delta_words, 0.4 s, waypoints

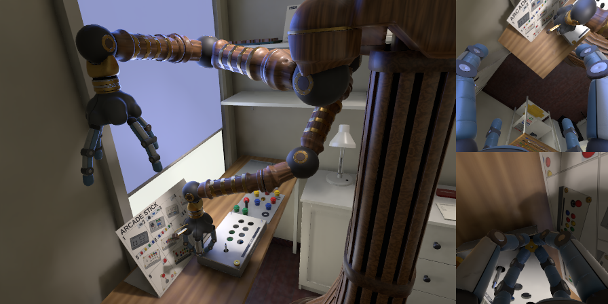R -170 804 863, 0 100 0, -5 0 100, 18, tips 0 -19 178, 18 -2 178, 2 18 178, -20 2 178. L -291 273 635, 0 100 0, 47 0 88, 195, tips 0 110 179, 110 0 179, 0 -110 179, -110 0 179. Base. Camera 1722, -3 39 92, 100 7 0

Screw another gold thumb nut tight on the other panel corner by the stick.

R right 1 away 1 tipaway 0 open 4t500498501i502499501m501503500r497500500 L right 1 away 1 tipaway 0 B500500500
